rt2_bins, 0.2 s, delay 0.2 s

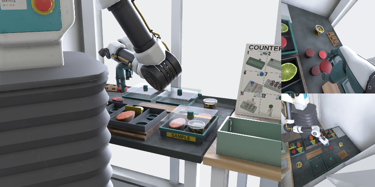R 418 -383 86, 1 0 -100, 99 -16 1, 40, tips 14 17 124, 24 72 125, 6 73 125, -10 43 56, -22 42 51. Base. Camera -807 33 439, 89 -36 -28, -38 -92 -2

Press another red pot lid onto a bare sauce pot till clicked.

0 123 134 121 124 112 128 192 131 147 118 127 118 124 127 118 123 128 128 129 128 129 128 128 128 128
